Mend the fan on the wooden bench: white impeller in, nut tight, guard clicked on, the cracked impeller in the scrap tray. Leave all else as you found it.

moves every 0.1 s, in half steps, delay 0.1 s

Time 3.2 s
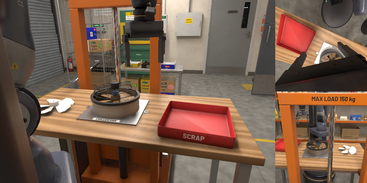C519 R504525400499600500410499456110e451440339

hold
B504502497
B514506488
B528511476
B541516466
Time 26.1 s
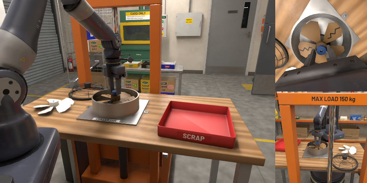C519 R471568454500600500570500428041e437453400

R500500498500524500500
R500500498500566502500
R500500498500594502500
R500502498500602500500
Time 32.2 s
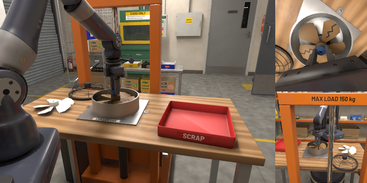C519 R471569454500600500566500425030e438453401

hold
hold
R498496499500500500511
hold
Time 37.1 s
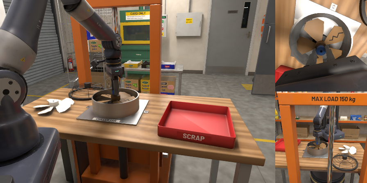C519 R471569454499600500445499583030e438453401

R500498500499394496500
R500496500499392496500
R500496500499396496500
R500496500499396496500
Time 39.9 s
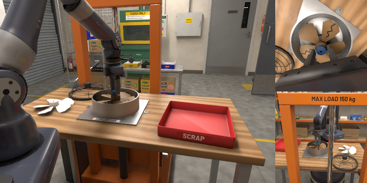C519 R471568454501600500536500407041e437453400

R500500500500598502500
R500500498500598500500
R498500499500600500500
R498498499502600500500
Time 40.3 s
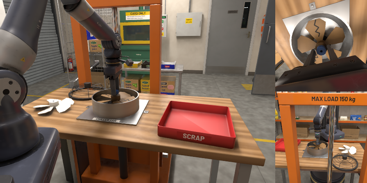C519 R471568454501600500464500407041e437453401

R500498500502600500500
R500498500502600501500
R500500498500598502500
R500500498500598502500
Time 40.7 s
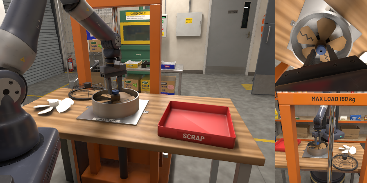C519 R471568454500600501410501455041e437453400

R500500500500600500500
R500498500500594500500
R500498498502560500500
R500498498502520500500
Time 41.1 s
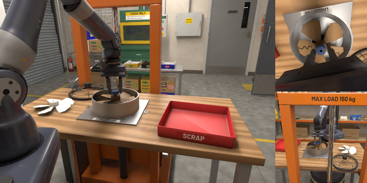C519 R471568454500600500403500523041e437453400

hold
hold
R500500500500500500460
hold
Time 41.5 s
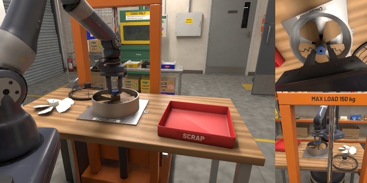C519 R471568454501600500404501527035e437453400

hold
hold
R500498498500478500500
R500498498498438500500
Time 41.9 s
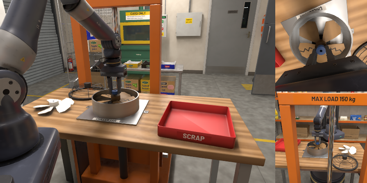C519 R471568454501600500403501525030e437453400

R500498498498410500500
R500498498500402500500
R500498498500402500500
R500498498500400498500
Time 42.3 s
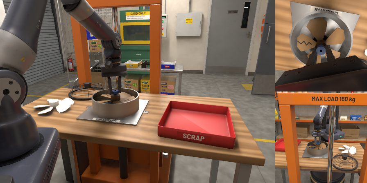C519 R471568454500600500408500460030e437453400

R500498500500402498500
R500498500500398498500
R500498498498400500500
R500498498498400500500
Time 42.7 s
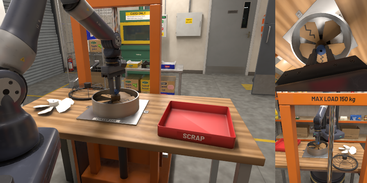C519 R471568454500600500459500409030e437453400

R500498500500400498500
R500498500500402498500
R502498500500400500500
R501498498500398500500
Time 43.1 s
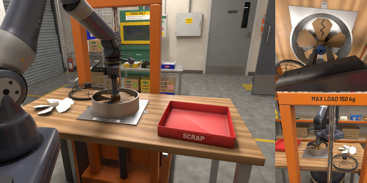C519 R471568454500600500531500405030e437453400

R502498500500420500500
R500498500500464498500
hold
hold
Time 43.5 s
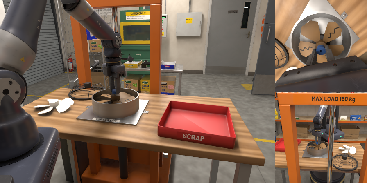C519 R471568454501600500569499428030e437453400

R500476498
R498450492
R495438470500506500500
R488444445500514502500
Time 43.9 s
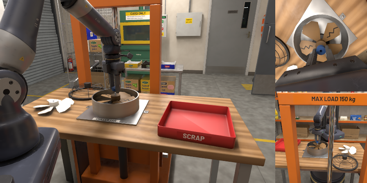C519 R471561453501600500569500428030e434449395

R483462418500518502500
R480484402500520500500
R479510398500520500500
R479528400498520500500
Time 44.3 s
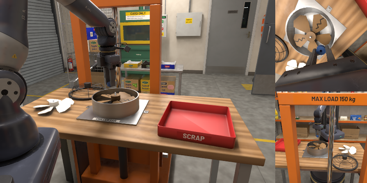C519 R467555433500600501557501418030e427442380

R481548408498520500500
R483564416500522500500
R487578431500520500500
R491586449500520500500
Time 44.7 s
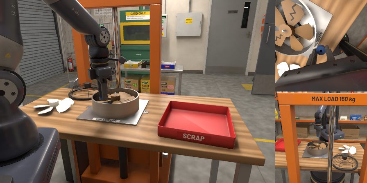C519 R463569414500600501544501410030e429442377

R494590467498518500500
R496584483500514500500
R498566492
R499542496
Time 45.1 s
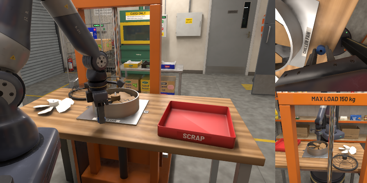C519 R462586409500600500534500406030e441448388

R500522500
hold
hold
R500506500500500500530
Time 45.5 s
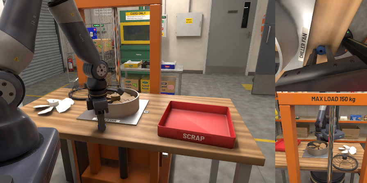C519 R462588409500600501534500406030e442449389

hold
hold
hold
hold
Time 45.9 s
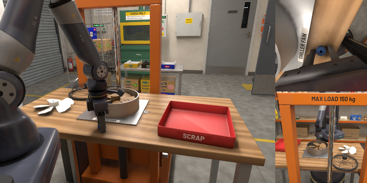C519 R462589409500600500534500406055e443450390

hold
R500494500
R500468500
R500438502
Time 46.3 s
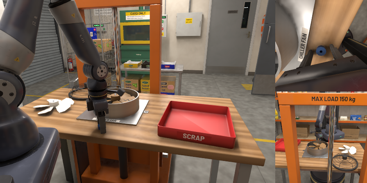C519 R462586409500600500534500406060e441448388

R500416506
R502404516
R506406533
R511414551
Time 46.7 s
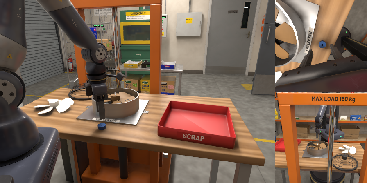C519 R462569412500600501534501406060e427441375

R513424567
R515434577
R517450584
R519464590500500500500
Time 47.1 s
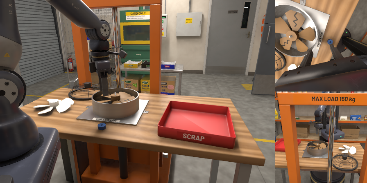C519 R465554427500600500534500406060e425441377

R520486596
R520510596
R517542582
R513566561
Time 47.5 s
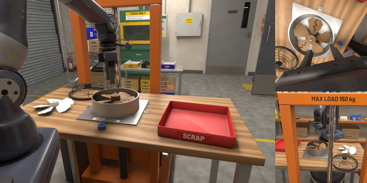C519 R470554449500600500534500406060e432447391

R507582537
R504582516
R501566504
R500542500
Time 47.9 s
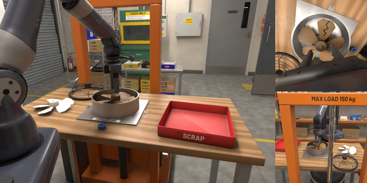C519 R471570454500600500534500406060e438454402

R500522498
hold
hold
hold
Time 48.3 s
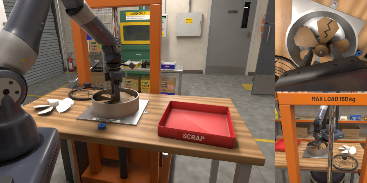C519 R471574454500600500534500406060e439455403

R500500498500500500460
R500500498500500500460
R500500498500500500460
R500498500500500500460
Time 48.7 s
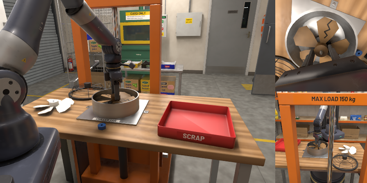C519 R471574454500600500534500406043e439455403

R500498500500500500490
R500498498500500500490
R500494498500500500490
R500470498
R500442500
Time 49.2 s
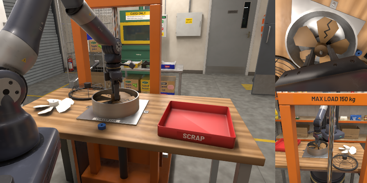C519 R471573454500600500534500406042e438454402

R500420498
R501414496
R516432490500502500500
R536458481500506500500
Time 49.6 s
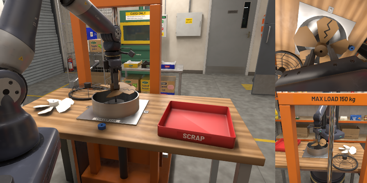C519 R472556454500600500534500406042e434449394

R564482469500508500500
R586496458500512500500
R593508452500514500500
R595512451500514498500
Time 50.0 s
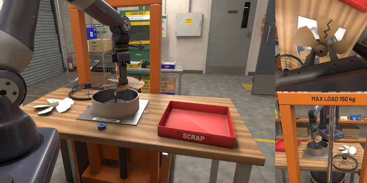C519 R487553447500600500527501404042e441450392

R597514451500514498500
R597518451500516500500
R595520451500516500500
R595520451500514498500
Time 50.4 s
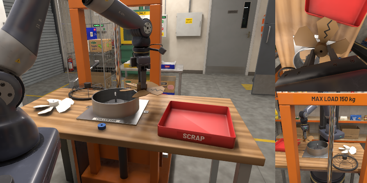C519 R510558435499600501515501401042e453455390

R595520451500514498500
R594520454500516498500
R592522454500514498500
R592524454500514500500
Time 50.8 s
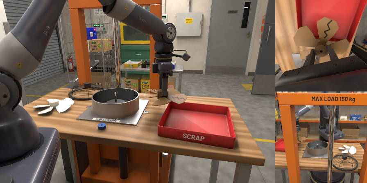C519 R531563425500600500504500400042e466463388

R594524454500514500500
R592522454500514498500
R573518463500510498500
R553514472500508498500
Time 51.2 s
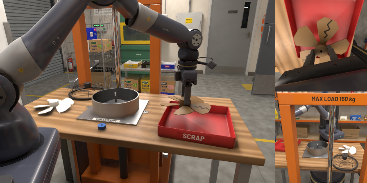C519 R548567416500600500495500400042e478474386

R529508484
R507500494
hold
hold
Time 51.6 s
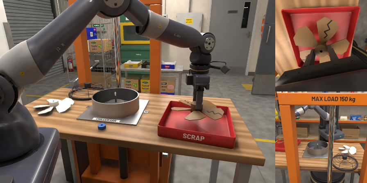C519 R554569413501600500493500400042e480477385

hold
hold
hold
R496498501
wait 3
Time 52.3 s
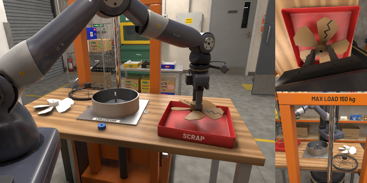C519 R554569414501600500493500400042e480477385

R498518500
R498542500
R500554500
R500552500
R498540499
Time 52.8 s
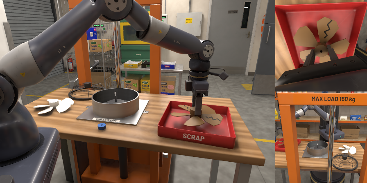C519 R554578414500600500493500400042e483481386

R496528499
R498512499
R498502500
hold
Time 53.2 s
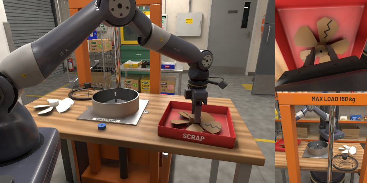C519 R554583414501600500493500400042e484483387

hold
R498500500500500500522
hold
hold
hold
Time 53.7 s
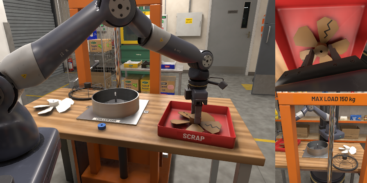C519 R553583414500600500493500400064e484483387

hold
hold
R498482499
R498452499
R492432502
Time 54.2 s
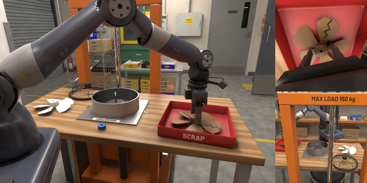C519 R553581414500600500493500400064e483481386

R481430505500498500500
R456440513
R427456522500494500500
R406466528500492500500
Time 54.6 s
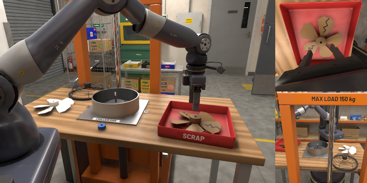C519 R547567416501600500494500400064e474470386

R400478529500490500500
R401486531500488502500
R399490532500486502500
R396494530500486500500
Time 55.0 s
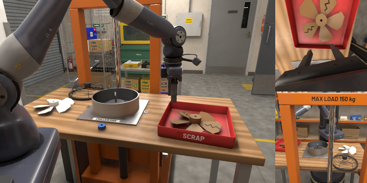C519 R526563422500600500502500400064e461458387

R394496531500486500500
R399498532500486502500
R401500531500488502500
R398502530500488500500
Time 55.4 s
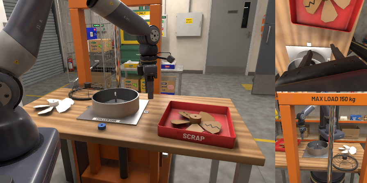C519 R504562429500600500513500401064e448451388

R398504530500486500500
R401504531500486502500
R399504532500486502500
R398506530500486502500
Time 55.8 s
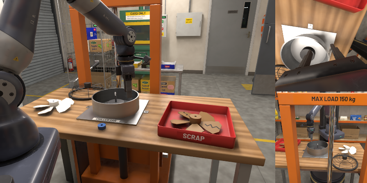C519 R479563437500600500524500403064e438447389

R399508532500488500500
R401508531500488500500
R399508532500486502500
R398508530500486502500
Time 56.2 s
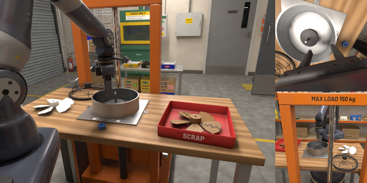C519 R457565443501600500533500406064e429446391

R399508532500486502500
R401508531500486502500
R401510531500488502500
R400512529500488500500
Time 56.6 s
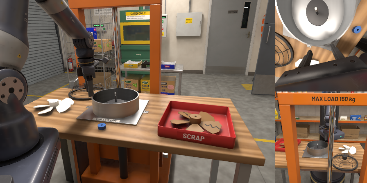C519 R438567449500600500542500409064e420446395

R400512529500486500500
R401510531502486501500
R401510531502488501500
R401512531500488502500
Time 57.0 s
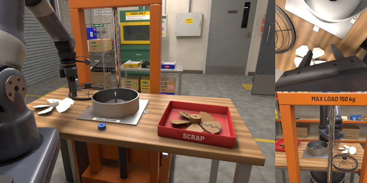C519 R414570457501600500551500414064e412448400

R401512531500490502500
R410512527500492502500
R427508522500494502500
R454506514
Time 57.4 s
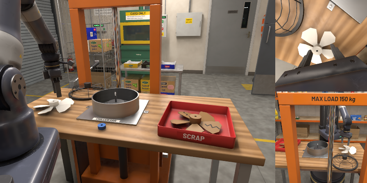C519 R396572462501600500556500417064e403451405

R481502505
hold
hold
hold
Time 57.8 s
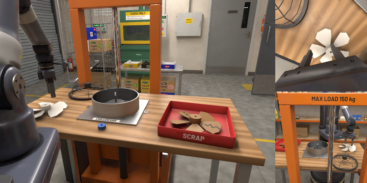C519 R392573464500600500557500418064e402452406

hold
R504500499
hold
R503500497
